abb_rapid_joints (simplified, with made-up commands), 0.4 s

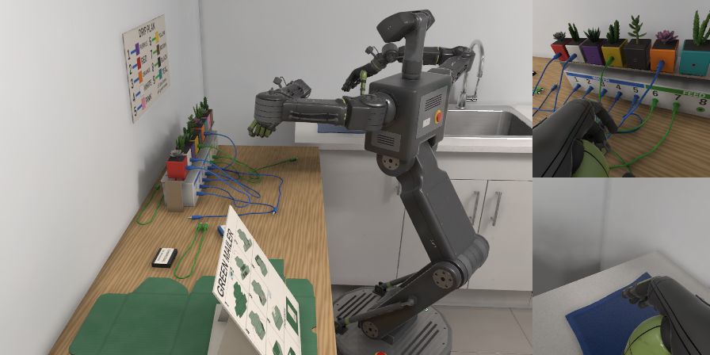R joints -3 100 15 127 -97 55 -110, 432 -305 196, 11 42 -90, 96 -27 0, 96, tips 15 -12 123, 21 106 124, 4 106 125, -13 107 122, -28 104 102. L joints 100 54 -98 128 57 -110 157, 461 266 137, 42 -7 -90, -17 -99 0, 33, tips 15 -13 109, 16 -80 110, 7 -43 74, -10 -40 66, -21 -39 60. Torso joints 432. Base. Camera -740 1561 764, 61 -68 -41, -74 -67 -1
T_ROB_R: MoveAbsJ [-2.9,99.6,14.9,127.3,-96.6,54.6,-110.3], v10, fine, tool0;
T_ROB_R: g_MoveTo 96.0;
T_ROB_R: Set_thumb [15.0,-12.1,123.0];
T_ROB_R: Set_index [21.1,105.7,124.2];
T_ROB_R: Set_middle [4.0,106.3,125.3];
T_ROB_R: Set_ring [-12.5,106.7,121.6];
T_ROB_R: Set_little [-28.1,104.4,102.2];
T_ROB_L: MoveAbsJ [99.7,53.7,-97.6,127.8,57.0,-110.1,156.8], v10, fine, tool0;
T_ROB_L: g_MoveTo 33.4;
T_ROB_L: Set_thumb [15.3,-13.2,109.4];
T_ROB_L: Set_index [15.6,-79.9,110.0];
T_ROB_L: Set_middle [6.5,-43.3,73.8];
T_ROB_L: Set_ring [-9.9,-40.4,66.2];
T_ROB_L: Set_little [-21.0,-39.3,59.6];
Set_torso [432.0];
Set_base [0.0,0.0,0.0];

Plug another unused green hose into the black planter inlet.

T_ROB_R: MoveAbsJ [-2.7,99.3,14.8,127.3,-96.7,54.8,-110.5], v400, fine, tool0;
T_ROB_R: Set_thumb [14.9,-12.0,123.1];
T_ROB_R: Set_index [21.1,105.6,124.2];
T_ROB_R: Set_ring [-12.6,106.7,121.6];
T_ROB_L: MoveAbsJ [99.7,53.6,-97.5,127.9,57.1,-110.2,156.9], v400, fine, tool0;
T_ROB_L: g_MoveTo 33.5;
T_ROB_L: Set_thumb [15.0,-13.4,108.9];
T_ROB_L: Set_index [15.5,-80.1,110.0];
T_ROB_L: Set_middle [6.5,-44.1,73.0];
T_ROB_L: Set_ring [-10.1,-40.2,65.7];
T_ROB_L: Set_little [-21.4,-39.3,58.9];
Set_base [-40.3,85.1,6.0];
